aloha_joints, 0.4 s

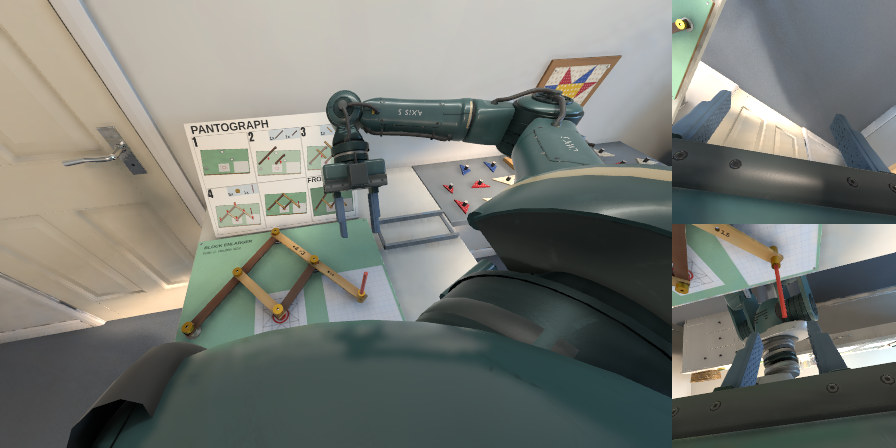R joints 80 63 -85 108 -53 103 73, 299 -240 198, -64 28 -71, -40 -92 0, 50. L joints 125 69 -104 100 -75 106 -149, 415 379 329, 0 0 -100, 0 100 0, 110. Torso joints 445. Base. Head -35 49. Camera 94 -44 530, 54 -37 -75, -57 -82 0
[2.176, 1.203, -1.817, 1.740, -1.307, 1.848, -2.594, 1.00, 1.405, 1.103, -1.476, 1.890, -0.921, 1.806, 1.280, 0.45, 0.445, 0.000, 0.000, 0.000, -0.604, 0.851]

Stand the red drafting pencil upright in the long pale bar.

done
